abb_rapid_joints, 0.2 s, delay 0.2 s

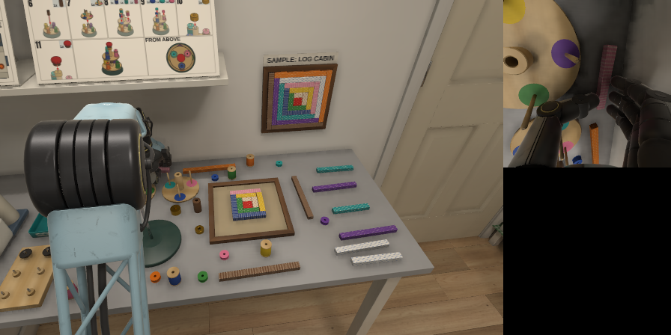R joints -17 27 15 92 -17 42 23, 765 345 15, 35 10 -93, 89 27 36, 19, tips 0 8 162, 30 50 177, 0 50 178, -30 50 178. Torso joints 141. Camera 92 -165 679, 75 19 -63, 25 -97 1
MoveAbsJ [-16.7,27.2,14.7,92.3,-16.9,41.6,22.8], vmax, fine, tool0;
g_MoveTo 18.7;
Set_thumb [0.0,8.5,161.9];
Set_index [30.3,49.5,177.2];
Set_middle [0.0,50.5,178.0];
Set_ring [-30.3,50.5,178.0];
Set_torso [141.3];

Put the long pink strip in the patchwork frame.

MoveAbsJ [-17.7,27.7,13.5,92.4,-17.4,40.7,25.7], vmax, fine, tool0;
g_MoveTo 18.8;
Set_thumb [0.0,7.5,163.9];
Set_index [30.3,50.4,177.8];
Set_middle [0.0,50.0,178.0];
Set_ring [-30.3,50.2,178.0];
